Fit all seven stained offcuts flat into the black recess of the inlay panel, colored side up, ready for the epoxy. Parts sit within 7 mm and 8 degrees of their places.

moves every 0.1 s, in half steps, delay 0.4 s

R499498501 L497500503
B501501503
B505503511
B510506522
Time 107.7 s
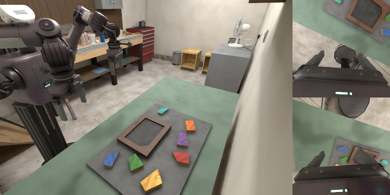C532 R430586367500600500524500597110e357517350 L458581456500600500476500403110e403511511

B515509533
B519512543
L501500504 B522515552
B525517560
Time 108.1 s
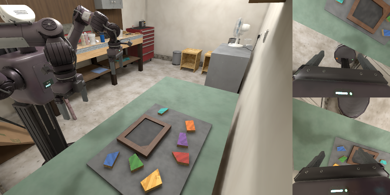C532 R433586369500600501522499598110e359517351 L459581459500600500478500402110e403511512

B528519566
R494498503 B530520571
B531521575
B532522577
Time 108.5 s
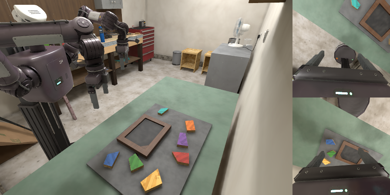C532 R455587389500600500508500600110e381517359 L468581482500600500493500400110e404511525

B532522576
B531522575
B530521572
B528519568
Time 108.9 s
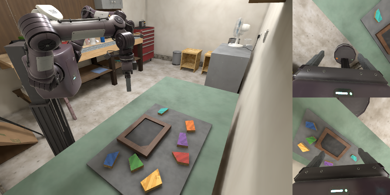C532 R481587425500600500485500599110e415517378 L473581518500600500515500401110e402511545

B526517562
B523515554
B520513546
B515510536
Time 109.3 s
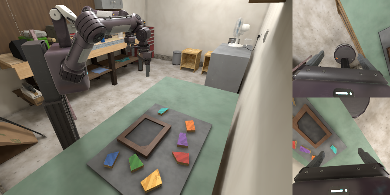C532 R499586467500600500463500593110e446517406 L470581556500600500537500407110e394511566

B511507526
B506504515
hold
hold
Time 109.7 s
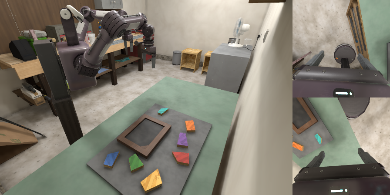C532 R506587498500600500448500586110e464517432 L462581582500600500552500414110e385511580

hold
hold
hold
hold
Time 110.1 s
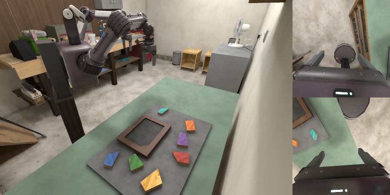C532 R506586506500600500445500584110e469517440 L460581587500600500555500416110e382511584

hold
hold
hold
hold
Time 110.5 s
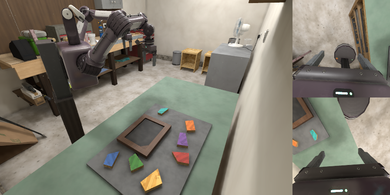C532 R506587505500600500445500584110e469517440 L460581587500600500555500416110e383511584

R497498500 L497498500
R497488500e503490506 L497490500e507492499
R497474500e503474506 L497474500e507476499
R497460500e501462507 L497460500e507464499
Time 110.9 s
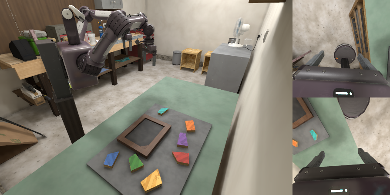C532 R506586505500600500445500584110e469517440 L460581587500600500555500416110e382511584

R496450499e499456510 L496450499e507458493
R497446500e499456510 L496448499e507458493
R497454500e501458507 L497454500e508460497
R497460500e503460506 L497460500e507460499
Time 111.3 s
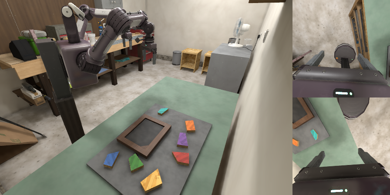C532 R506581505500600500445500584110e468512440 L460576587500600500555500416110e383506584

R497460500e503460506 L497460500e507462499
R497460500e503460506 L497460500e507462499
R497460500e503460506 L497460500e507462499
R497462500e503462506 L496462499e507462501
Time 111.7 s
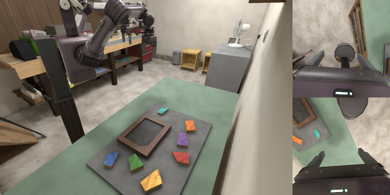C532 R506572505500600500445500584110e468505440 L460566587500600500555500416110e383499583

R496470499e507466504 L496470499e506466506
R496486499e509480503 L497486500e506480506
hold
hold
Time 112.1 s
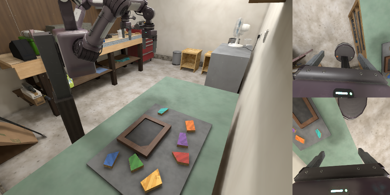C532 R506562505500600500445500584110e468493440 L460556587500600500555500416110e383487583

hold
hold
hold
R499496499
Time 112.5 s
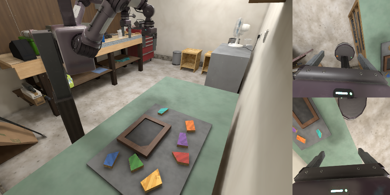C532 R506561505500600500445500584110e469491440 L460555587500600500555500416110e383485584

R501496496500498500500
R506496489500496497500
R510494481501494496500
R514490474501492496500
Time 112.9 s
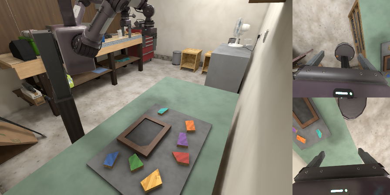C532 R506560505500600500445500584110e469491440 L460555587500600500555500416110e382485584

R518488467501492496500
R521488462500490494500e486494483
R522488454500486494500e483494480
R523488447501482493500e483498475
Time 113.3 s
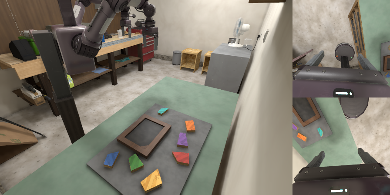C532 R509559502502600501441500581110e468491437 L460555587500600500555500416110e382485584

R526488442500482492500e483500469
R526488436500480492500e483500466
R525490432501478493500e480504463
R522494426501476493500e478508459
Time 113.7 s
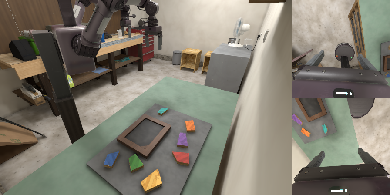C532 R515557492506600502433502574110e464490430 L460555587500600500555500416110e382485584

R520498422500472492500e477510458
R516502421500470492500e477512458
R513508421501468493500e478518456
R510514421500464494500e480522455
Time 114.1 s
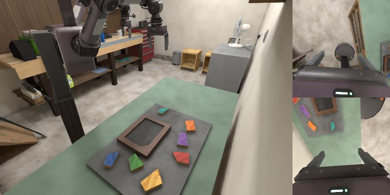C532 R521555476511599505422505562110e459491421 L460555587500600500555500416110e382485584

R506522422500462494500e480526455
R501530428501460493500e480532455
R498540431503458494500
R495548434503456494500
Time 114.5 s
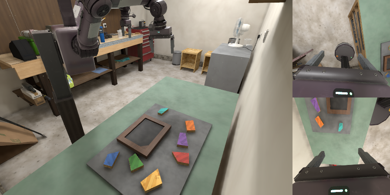C532 R525557458514598510409509540110e453496409 L460554587500600500555500416110e382485584

R495556439504458493500
R495564445506462494500e491554461
R492570453504466496500e498560465
R491576466504464496500e502564469
